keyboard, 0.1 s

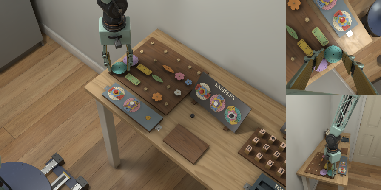R -117 1131 972, 0 100 0, -100 0 -5, 68. Base. Camera 1185, -1 81 58, 100 1 0

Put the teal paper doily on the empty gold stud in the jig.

> d4 r2 s8 q1 x4
